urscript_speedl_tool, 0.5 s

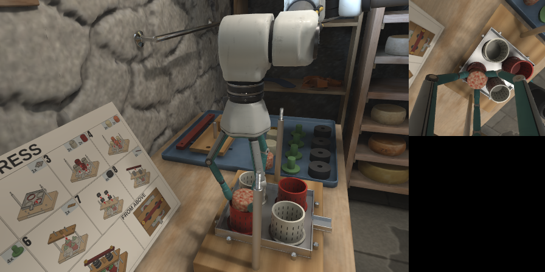R 59 344 429, 0 100 0, 97 0 -25, 45, tips 0 -29 199, 25 15 199, -25 15 199. Base. Camera 453, -3 43 90, 100 6 0

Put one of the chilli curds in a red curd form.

speedl(in_tool([0.001, 0.000, 0.000, 0.00, 0.00, 0.00]), a=5)
rq_move(210)
set_thumb([0.000, -0.009, 0.003])
set_index([0.012, 0.007, 0.004])
set_middle([-0.011, 0.006, 0.004])
set_base([0.000, 0.000, 0.000])
